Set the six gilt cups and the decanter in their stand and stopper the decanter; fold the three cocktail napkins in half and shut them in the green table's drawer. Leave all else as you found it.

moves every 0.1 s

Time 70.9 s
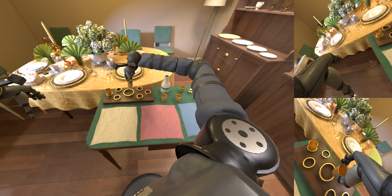C545 R466603397501600499453501588031t516523624i525568626m507568625r490543555l478542551e557557350 L377584323500600500539500408096t515512623i521394624m504394625r487393622l472396602e382517222 E462545

R457500514500495501500
R459500515501494501500
R462501514501494500500
R468504511501495500500
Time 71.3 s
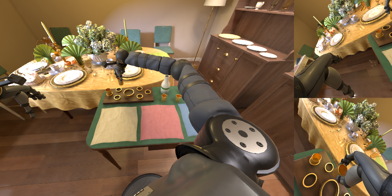C545 R448603403501600499445501584031t516523624i525568626m507568625r490543555l478542551e538557352 L377584323500600500539500408096t515512623i521394624m504394625r487393622l472396602e382517222 E462545

R474507509501496501500
R483512506
R491517504
R496520502
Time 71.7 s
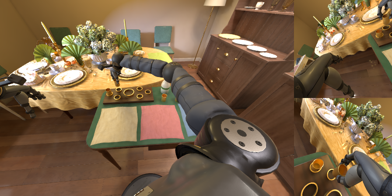C545 R441610405500600500443500582031t516523624i525568626m507568625r490543555l478542551e529560351 L377584323500600500539500408096t515512623i521394624m504394625r487393622l472396602e382517222 E462545

R499520500
R500517499
R500512500
R501506500
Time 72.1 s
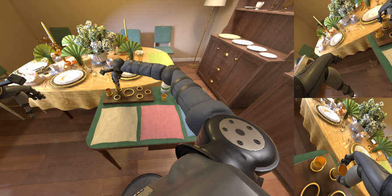C545 R441617405500600500443500582031t516523624i525568626m507568625r490543555l478542551e528563351 L377584323500600500539500408096t515512623i521394624m504394625r487393622l472396602e382517222 E462545

Ri498489497
hold
hold
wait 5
R500503499
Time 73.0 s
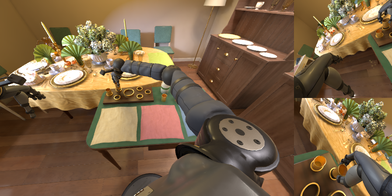C545 R441617405500600500443500582031t516522624i524568626m506568625r490543555l478542551e528564351 L377584323501600500539500408096t515512623i521394624m504394625r487393622l472396602e382517222 E462545

R500506498
R500507498
R500506499
R500507500
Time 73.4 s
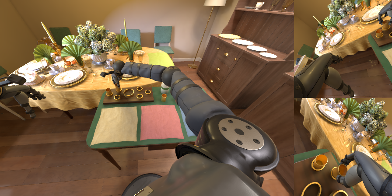C545 R441620405500600500443500582031t516522624i524568626m506568625r490543555l478542551e528565350 L377584323500600500539500408096t515512623i521394624m504394625r487393622l472396602e382517222 E462545

R500507500
R500506499
R500505500
R500503500
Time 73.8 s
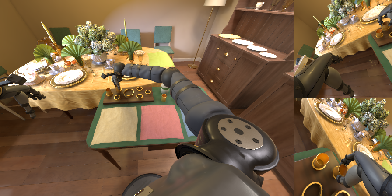C545 R441622405500600500443500582031t516522624i524567626m506568625r490543555l478542551e528566350 L377584323500600500539500408096t515512623i521394624m504394625r487393622l472396602e382517222 E462545

hold
hold
Rt501513497i498492498m500494498
R500501500t500504499i499497499m500498499
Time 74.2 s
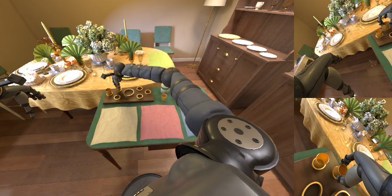C545 R441622405500600500443500582031t515522624i524567626m507568625r490543555l478542551e528566350 L377584323500600500539500408096t515512623i521394624m504394625r487393622l472396602e381517222 E462545

Rt500499500i500501500m500501500
Rt500498500i501502500m500502500
Rt500498500i500504500m500504500
Rt500497500i500504500m500504500
Rt500489500i500513500m500513500r500498504l501498503
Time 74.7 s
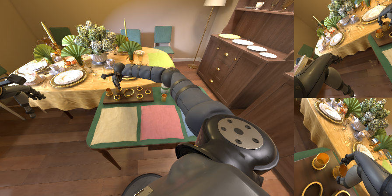C545 R441623405500600500443500582038t515519624i524571626m507572625r490543555l478542551e528566350 L377584323501600500539500408096t515512623i521394624m504394625r487393622l472396602e382517222 E462545

Rt500492500i500512500l500499503
Rr500498507l501498505
Rr500500504l500499503
Rr500500503
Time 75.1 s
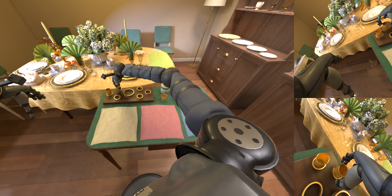C545 R441623405500600500443500582057t515511624i524583626m507583625r490541562l478540556e528566350 L377584323500600500539500408096t515512623i521394624m504394625r487393622l472396602e382517222 E462545

Rr500500502l500500502
Ri499500500r500500502
Rr500500502
Rr500500502l501500502
hold
Rr500499501
R500499500t500497500i500502500m500503500
R500495500
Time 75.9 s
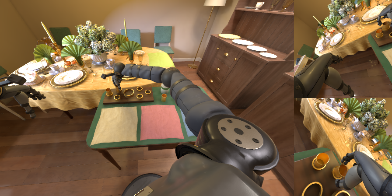C545 R441622405500600500443500582059t515510624i523584626m507584625r490540566l479539560e528566350 L377584323500600500539500408096t515512623i521394624m504394625r487393622l472396602e382517222 E462545

R500488500m500502500
R500480500
R501474499
R506471497
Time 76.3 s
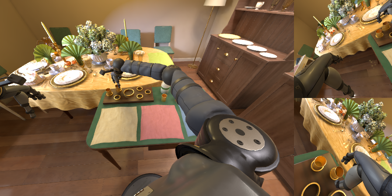C545 R441614405500600500443500582063t515508624i523585626m507586625r490540566l479539560e529563351 L377584323501600500539500408096t515512623i521394624m504394625r487393622l472396602e382517222 E462545

R513472495500501499500
R525480491500504500500
R536489487499506500500
R543495485499506500500
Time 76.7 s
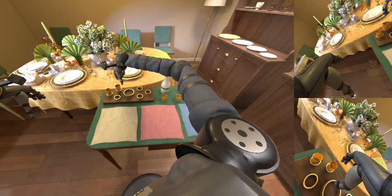C545 R452605401500600500448500585063t515508624i523585625m507586625r490540566l479539560e541558352 L377584323501600500539500408096t515512623i521394624m504394625r487393622l472396602e382517222 E462545

R544498484500505500500
R544499484500506499500
R544499484499506499500
R544499484499506500500
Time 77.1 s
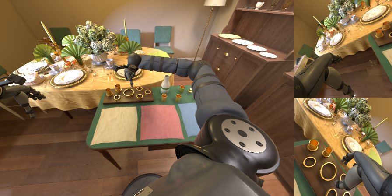C545 R471604394500600501455500590063t515508624i523585625m507586625r490540566l479539560e560558350 L377584323501600500539500408096t515512623i521394624m504394625r487393622l472396602e382517222 E462545

R545499484499506500500
R545499484499506500500
R544499484499506500500
R544499484499505499500
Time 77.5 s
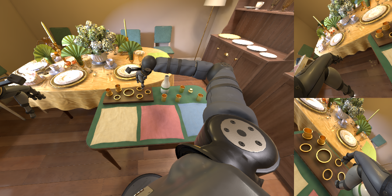C545 R491604387499600500464500593063t515508624i523585625m507586625r490540566l479539560e579557343 L377584323501600500539500408096t515512623i521394624m504394625r487393622l472396602e381517222 E462545

R544499484500505499500
R544499484500506500500
R544498484499506500500
R544498484499506499500
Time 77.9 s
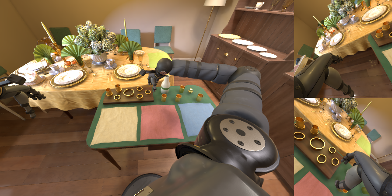C545 R511603380500600500472500596063t515508624i523585625m507586625r490540566l479539560e595556331 L377584323501600500539500408096t515512623i521394624m504394625r487393622l472396602e381517222 E462545

R544499484500506499500
R544499486500506500500
R545499490499506500500
R546501496499507500500e524497465
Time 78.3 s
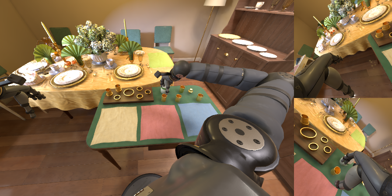C545 R531603374500600500482500598063t515508624i523585625m507586625r490540566l479539560e609553316 L377584323501600500539500408096t515512623i521394624m504394625r487393622l472396602e381517222 E462545

R546502501500508500500e520499466
R546502505500508500500e517500468
R546502507500508499500e513496471
R547503508500508499500e511498474
